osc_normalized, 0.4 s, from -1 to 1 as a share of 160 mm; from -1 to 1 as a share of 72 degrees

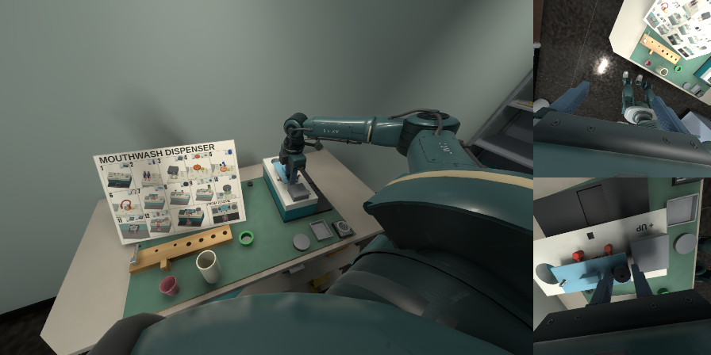R 460 -411 170, 0 0 -100, -96 29 0, 33. L 392 278 620, 0 0 -100, 0 -100 0, 110. Base. Head -35 42. Camera 98 -48 620, 61 -43 -67, -57 -82 0

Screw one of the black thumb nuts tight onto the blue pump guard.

[0.001, -0.004, 0.001, 0.000, 0.000, 0.661, 0.41, 0.000, 0.000, 0.000, 0.000, 0.000, 0.000, -1.00, 0.000, 0.000, 0.000, 0.000, 0.000]
